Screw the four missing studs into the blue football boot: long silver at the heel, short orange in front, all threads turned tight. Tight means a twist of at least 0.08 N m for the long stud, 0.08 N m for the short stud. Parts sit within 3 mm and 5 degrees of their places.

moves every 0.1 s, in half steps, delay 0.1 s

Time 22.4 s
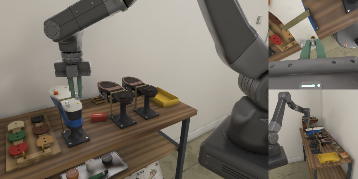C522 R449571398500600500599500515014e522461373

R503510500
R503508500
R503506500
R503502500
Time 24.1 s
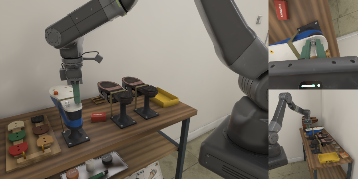C522 R449574398500600500510500400014e521462373

R501500499500612500500
R501500499500610500500
R501500499500610500500
R501500499500612500500
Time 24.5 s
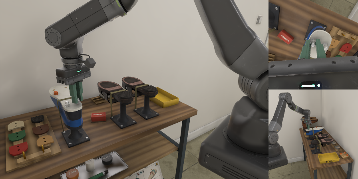C522 R449574398500600500433500426014e521462373

R501500499501612501500
R501500499501612501500
R501498499500612500500
R501498499499610501500
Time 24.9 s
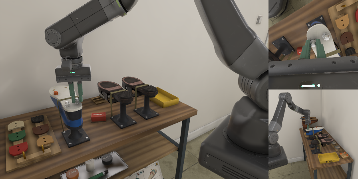C522 R449574398501600500400501501014e521462373

R501498499499610501500
R501498499500610500500
R501498499501610501500
R501498499501606501500
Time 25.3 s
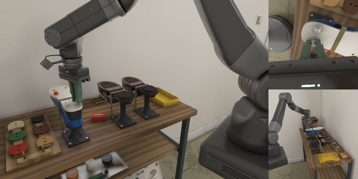C522 R449574398500600500434500575014e521462373

R501498499499592501500
R501498499499570501510
R501498499500540500500
hold
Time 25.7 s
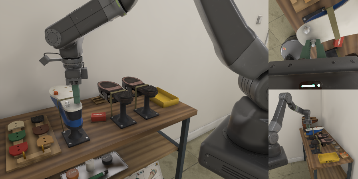C522 R449574398500600500481500598014e521462373

hold
R503498500500494500500
R504498502500464500500
R503498500499430501500
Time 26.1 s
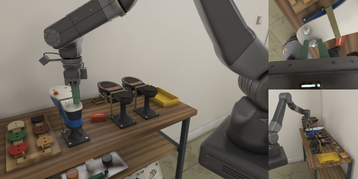C522 R449574398501600500470500595024e521463373

R503498500499406501500
R503498500500396500500
R503498500500392500500
R503498500500390500500
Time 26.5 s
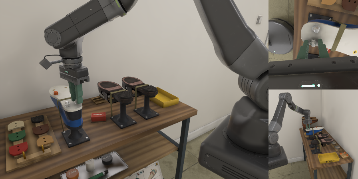C522 R449574398500600500413500549024e521462373

R503498500500390500500
R503498500500390500500
R503498500499390501500
R503498500499390501500
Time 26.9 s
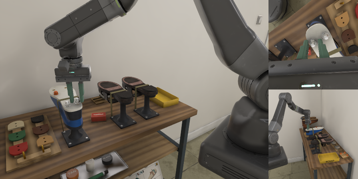C522 R449574398500600500405500468024e521462373

R503498500500390500500
R503498500500390500500
R503498500500390500500
R503498500500390500500
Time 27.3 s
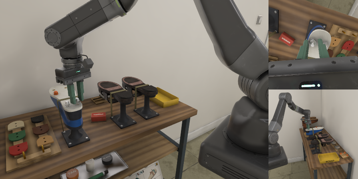C522 R449574398500600500460500408024e521462373

R503498500500390500500
R503498500500392500500
R503498500501392501500
R503498500500390500500
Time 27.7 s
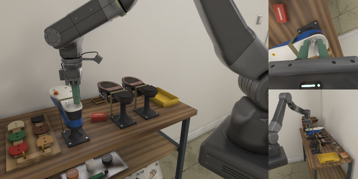C522 R449574398500600500541500409024e521462373

R503498500500390500500
R501500501499390501500
R503498500500390500500
R503498500500390500500
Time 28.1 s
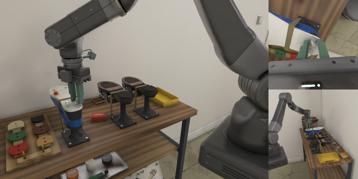C522 R449574398500600500595500469024e521462373

R501498499500390500500
R503498500500392500500
R503498500500400500500
R503498500499416501500
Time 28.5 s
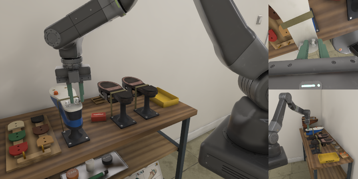C522 R449574398501600500588499547024e521463373

R503498500499450501500
hold
hold
R503498500501500501484
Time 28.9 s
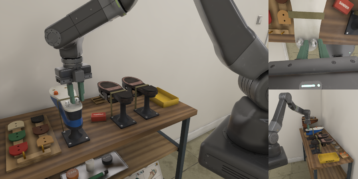C522 R449574398500600500576500566024e521462373

hold
hold
hold
hold
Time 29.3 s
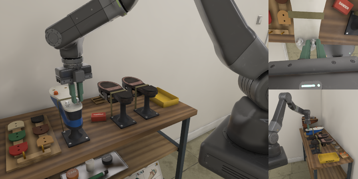C522 R449574398500600500575500566014e521462373

hold
R501498499500500500504
R501498499500506500500
R501498499500536500500
R501498499500570500500
R501498499500594500500
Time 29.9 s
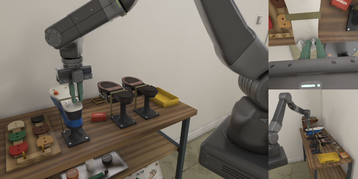C522 R449574398500600500590500543014e521462373

R501498499500606500500
R501498499500610500500
R501498499499610501500
R501498499499612501500
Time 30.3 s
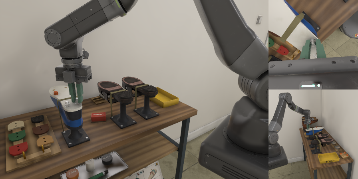C522 R449574398500600500594500465014e521462373

R501498499500612500500
R501498499500610500500
R501498499500610500500
R501498499500612500500
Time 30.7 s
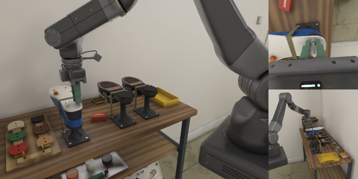C522 R449574398501600500537500407014e521463373

R501498499501612501500
R501498499501610501500
R501498499499610501500
R501498499499612501500
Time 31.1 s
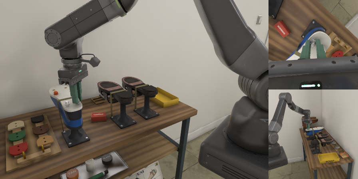C522 R449574398500600500456500410014e521463373

R501498499500612500500
R501498499500610500500
R501498499501610501500
R501498499501612501500
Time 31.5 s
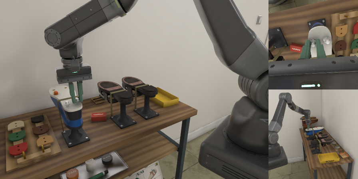C522 R449574398501600500404501473014e521463373

R501498499500612503500
R501498499499610501500
R501498499499610501500
R501498499501612501500
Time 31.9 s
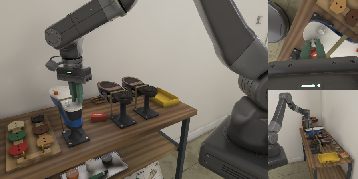C522 R449574398500600500415500553014e521463373

R501498499501610501500
R501498499499600501500
R501498499499586501510
R501498499501552501500
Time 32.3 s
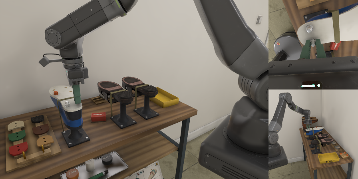C522 R449574398500600500474500596014e521463373

hold
hold
hold
hold
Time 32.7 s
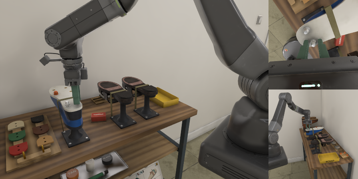C522 R449574398500600500481500598024e521462373

R503498500500494500500
R503498500500464500500
R503498500500432500500
R503498500500408500500
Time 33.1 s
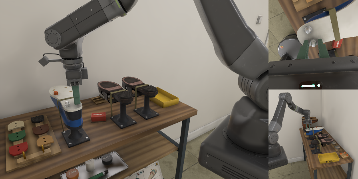C522 R449574398500600500456500590024e521462373

R503498500500396500500
R503498500500392500500
R503498500500390500500
R503498500500390500500
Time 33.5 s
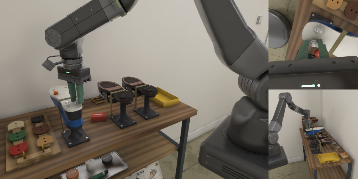C522 R449574398500600501404500530024e521462373

R503498500499390499500
R503498500499390499500
R503498500500390500500
R503498500500390500500
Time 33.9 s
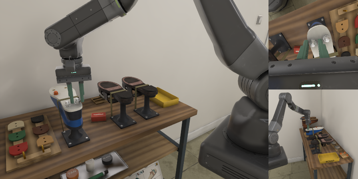C522 R449574398500600500414500449024e521462373

R503498500500390500500
R503498500500390500500
R503498500500390500500
R501498499500390500500
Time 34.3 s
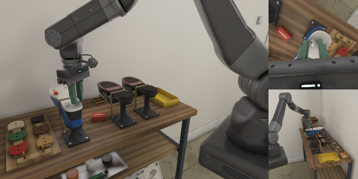C522 R449574398500600500480500402024e521462373

R501498499500392500500
R503498500500392500500
R503498500500390500500
R503498500500390500500
